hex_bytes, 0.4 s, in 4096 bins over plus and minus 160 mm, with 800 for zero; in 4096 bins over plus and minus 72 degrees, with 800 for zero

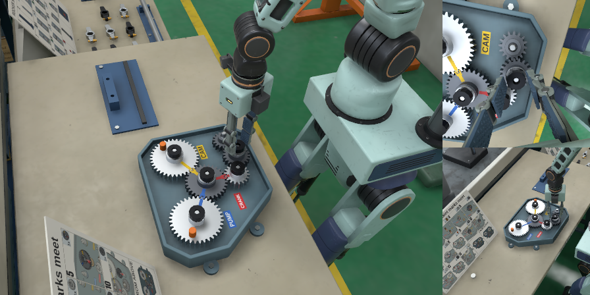R 90 727 653, 0 100 0, 71 -1 70, 38. Base. Camera 828, 5 75 65, 100 -7 0

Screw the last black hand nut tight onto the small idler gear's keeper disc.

800800800800800800DE3800800800
